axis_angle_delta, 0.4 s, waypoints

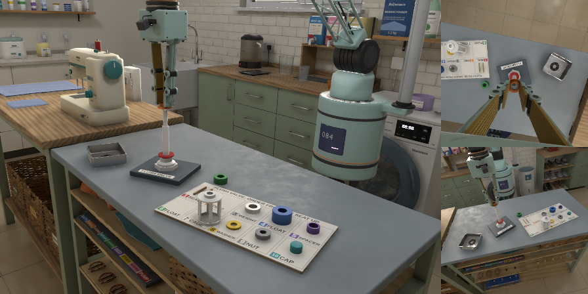R 926 -83 241, 0 0 -100, 6 -100 0, 28. Camera 1530 843 477, -63 -70 -33, -75 66 3

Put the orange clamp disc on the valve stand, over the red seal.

position: 0.0 0.1 -8.8; rotation: -0.93 -0.38 -0.01 0.2; gripper: 1.9
